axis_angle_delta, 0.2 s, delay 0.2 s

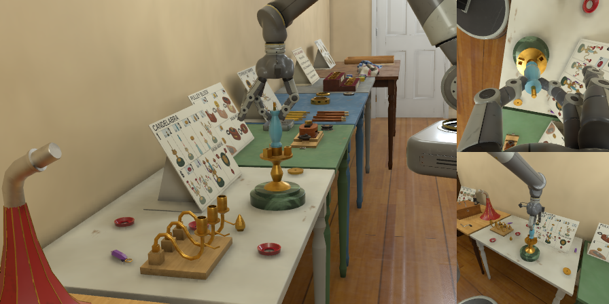R 610 0 1076, 3 2 -100, 84 55 3, 15, tips 0 -20 175, 30 99 175, 0 18 178, -30 99 175. Base. Camera -290 1431 1374, 59 -78 -24, -80 -59 -5

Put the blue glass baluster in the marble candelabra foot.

position: 0.0 0.0 0.1; rotation: 0.06 -1.00 0.04 0.1; gripper: 2.4; thumb: 0.0 -0.5 0.0; index: 0.0 0.0 0.0; middle: 0.0 0.5 0.0; ring: 0.0 0.0 0.0
base: 0.0 0.0 0.0
